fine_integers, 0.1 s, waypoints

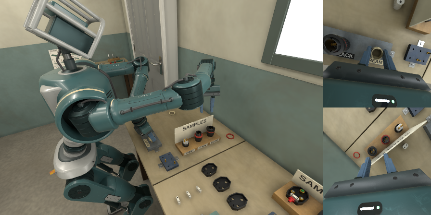R 545 -187 173, -12 -23 -97, -88 48 -1, 38. L 278 -96 47, 35 1 -94, 3 -100 0, 33. Base. Camera 103 -684 598, 33 79 -53, 90 -43 -8
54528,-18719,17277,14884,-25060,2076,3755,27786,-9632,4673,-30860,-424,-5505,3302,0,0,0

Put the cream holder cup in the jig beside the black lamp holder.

54519,-18659,17259,14889,-25092,2103,3755,27837,-9607,3971,-30865,-427,-5435,2228,-52,16,-3
